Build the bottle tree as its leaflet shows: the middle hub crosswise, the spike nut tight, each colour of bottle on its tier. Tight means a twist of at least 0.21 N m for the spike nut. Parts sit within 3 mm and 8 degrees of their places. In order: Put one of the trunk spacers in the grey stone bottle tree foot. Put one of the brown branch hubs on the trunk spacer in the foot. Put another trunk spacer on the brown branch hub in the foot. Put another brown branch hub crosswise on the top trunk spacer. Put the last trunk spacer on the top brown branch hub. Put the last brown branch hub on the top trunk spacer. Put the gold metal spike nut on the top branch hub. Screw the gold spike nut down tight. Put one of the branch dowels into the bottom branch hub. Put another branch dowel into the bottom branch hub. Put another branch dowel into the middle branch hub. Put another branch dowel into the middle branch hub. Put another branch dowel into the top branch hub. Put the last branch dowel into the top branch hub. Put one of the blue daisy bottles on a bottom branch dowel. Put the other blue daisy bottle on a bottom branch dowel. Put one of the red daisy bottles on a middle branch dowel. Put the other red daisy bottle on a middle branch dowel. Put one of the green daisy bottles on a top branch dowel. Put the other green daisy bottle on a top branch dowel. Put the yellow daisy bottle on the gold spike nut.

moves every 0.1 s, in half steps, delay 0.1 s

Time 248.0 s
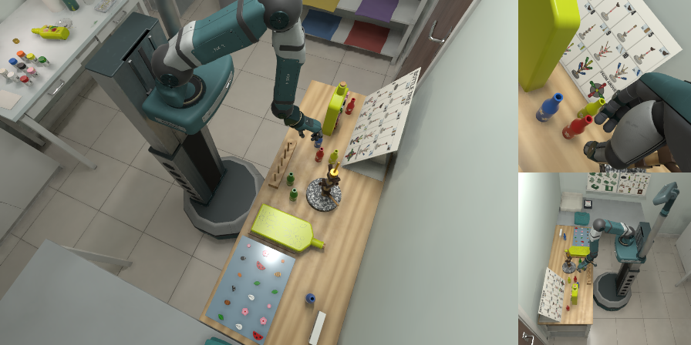C566 R526745394498600502600502494025t515527624i521566626m504566625e499602390

R423562525498490498500
R442548515498492500500
R461532509
R479516506500498500500
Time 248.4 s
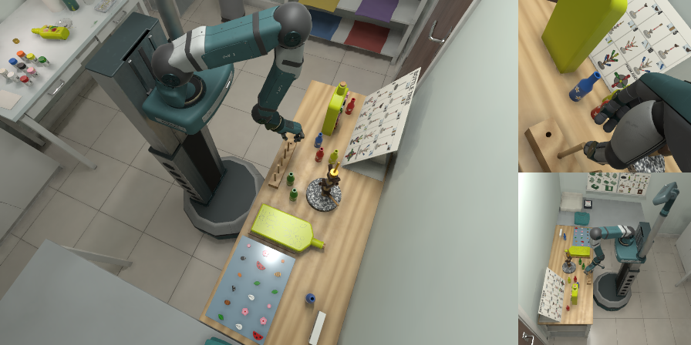C566 R512757399500600500600500502025t515527624i521566626m504566625e506618394

hold
hold
hold
R502522498
R500542498
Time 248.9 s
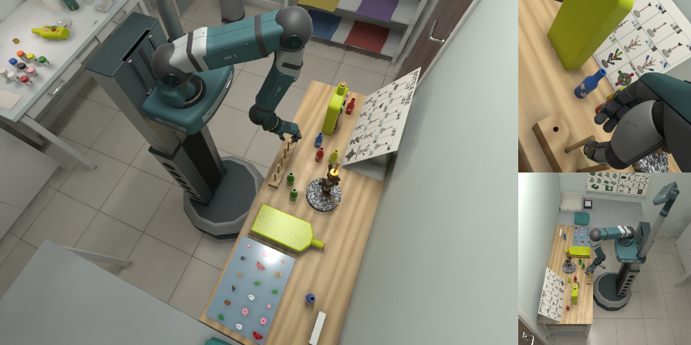C566 R510758399500600500600500503025t515527624i521566626m504566625e507621395

R498544498
R500532500
R500516500
hold
